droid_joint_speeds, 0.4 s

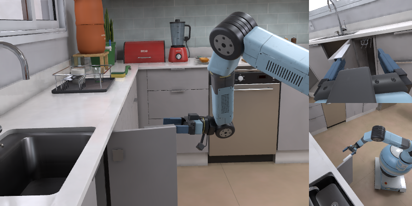R joints 76 59 -32 107 -49 -106 30, 237 -730 879, 82 -56 9, -56 -83 0, 94. Camera 1144 133 1269, -68 -70 -23, -71 70 -3

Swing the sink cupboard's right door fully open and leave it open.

[0.05, 0.00, 0.05, -0.05, -0.07, 0.02, -0.01, 0.00]
